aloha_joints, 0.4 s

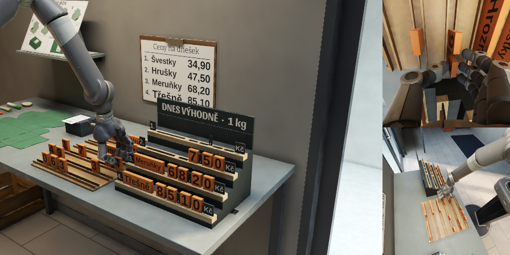R joints -10 48 -27 114 60 30 -92, 573 -99 914, 17 5 -98, 95 24 18, 19, tips 0 -6 173, 30 39 178, 0 36 179, -30 37 178. Torso joints 902. Camera -56 -1275 1517, 61 71 -34, 76 -65 0
[-0.167, 0.842, -0.471, 1.996, 1.042, 0.520, -1.607, 0.13, 0.000, -0.006, 0.173, 0.030, 0.039, 0.178, 0.000, 0.036, 0.179, -0.030, 0.037, 0.178, 0.902]

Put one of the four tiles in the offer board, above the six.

[-0.167, 0.841, -0.470, 1.997, 1.042, 0.520, -1.607, 0.06, 0.000, 0.001, 0.169, 0.030, 0.038, 0.178, 0.000, 0.033, 0.179, -0.030, 0.037, 0.178, 0.902]
